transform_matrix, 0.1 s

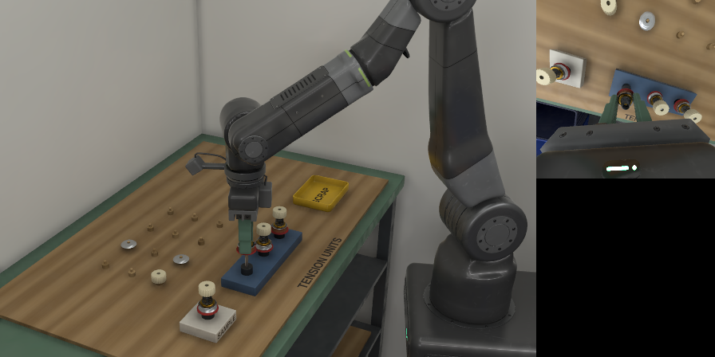R 469 64 96, 0 0 -100, 7 -100 0, 27. Camera 285 1140 780, 12 -88 -46, -99 -14 0
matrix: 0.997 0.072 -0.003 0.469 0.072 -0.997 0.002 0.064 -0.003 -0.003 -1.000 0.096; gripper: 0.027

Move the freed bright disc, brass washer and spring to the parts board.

matrix: 0.997 0.072 -0.003 0.469 0.072 -0.997 0.003 0.065 -0.002 -0.003 -1.000 0.094; gripper: 0.019
